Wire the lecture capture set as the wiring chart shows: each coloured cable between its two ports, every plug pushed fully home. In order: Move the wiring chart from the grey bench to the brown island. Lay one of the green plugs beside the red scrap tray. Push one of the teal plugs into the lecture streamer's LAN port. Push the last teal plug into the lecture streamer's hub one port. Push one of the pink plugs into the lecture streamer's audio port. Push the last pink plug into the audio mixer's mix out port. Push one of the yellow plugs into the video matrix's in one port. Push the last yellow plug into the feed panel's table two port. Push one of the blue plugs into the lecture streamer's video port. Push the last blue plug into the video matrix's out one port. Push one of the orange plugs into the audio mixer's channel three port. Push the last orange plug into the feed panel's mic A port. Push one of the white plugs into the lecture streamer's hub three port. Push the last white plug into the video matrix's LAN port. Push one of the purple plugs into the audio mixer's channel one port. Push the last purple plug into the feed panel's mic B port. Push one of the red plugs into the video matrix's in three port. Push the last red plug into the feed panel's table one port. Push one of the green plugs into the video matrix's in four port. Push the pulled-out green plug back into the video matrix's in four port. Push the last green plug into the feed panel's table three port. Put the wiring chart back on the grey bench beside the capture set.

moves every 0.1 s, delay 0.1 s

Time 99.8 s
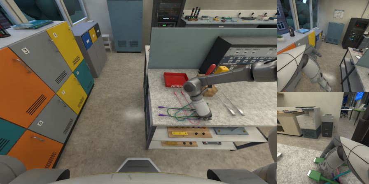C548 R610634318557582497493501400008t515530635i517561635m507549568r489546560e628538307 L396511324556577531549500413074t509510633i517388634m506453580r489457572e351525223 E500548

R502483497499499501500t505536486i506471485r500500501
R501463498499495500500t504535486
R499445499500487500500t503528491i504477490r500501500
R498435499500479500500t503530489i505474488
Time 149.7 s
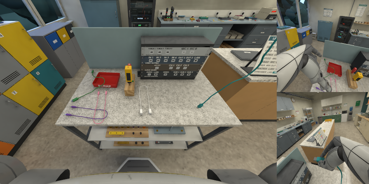C548 R608497348501574567600500499003t516536635i518562635m507549568r489547560e637491256 L396510324556577531549500413074t509510633i517388634m506453580r489457572e351525223 E500548

Rt505516495
Rt505515495
Rt506515495
Rt506515495
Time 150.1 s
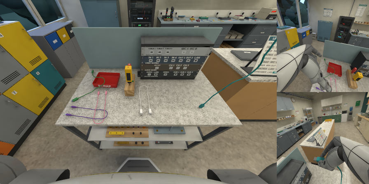C548 R608497348501574567600500499003t516536635i518562635m507549568r489547560e637491256 L396510324556577531549500413074t509510633i517388634m506453580r489457572e351525223 E500548

Rt506516495
Rt506516496
Rt506515496
Rt506516495
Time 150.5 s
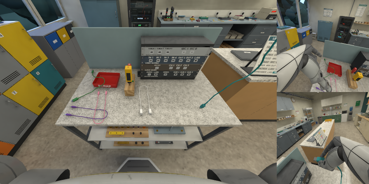C548 R608497348501574567600500499003t516536635i518562635m507549568r489547560e637491256 L396510324556577531549500413074t509510633i517388634m506453580r489457572e351525223 E500548

Rt506516495
Rt506516495
Rt506515495
Rt506515495
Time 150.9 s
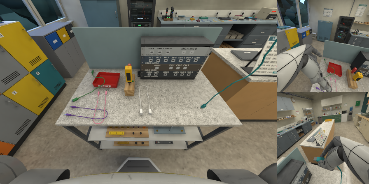C548 R608497348501574567600500499003t516536635i518562635m507549568r489547560e637491256 L396510324556577531549500413074t509510633i517388634m506453580r489457572e351525223 E500548

Rt506515495
Rt506515495
Rt506515496
Rt506516496
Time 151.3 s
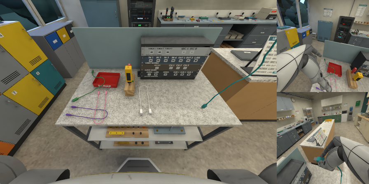C548 R608497348501574567600500499003t516536634i518562635m507549568r489547560e637491256 L396510324556577531549500413074t509510633i517388634m506453580r489457572e351525223 E500548

Rt506516496
Rt506516495i501486495
Rt506516495
Rt507516495
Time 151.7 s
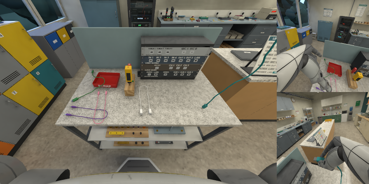C548 R608497348501574567600500499003t516536635i518562635m507549568r489547560e637491256 L396510324556577531549500413074t509510633i517388634m506453580r489457572e351525223 E500548

Rt506515495
Rt506515495
Rt506515495
Rt506515496
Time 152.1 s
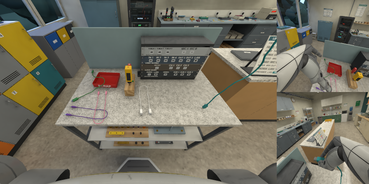C548 R608497348501574567600500499003t516536635i517563635m507549568r489547560e637491256 L396510324556577531549500413074t509510633i517388634m506453580r489457572e351525223 E500548

Rt506515496
Rt506515496
Rt506515495
Rt506515495
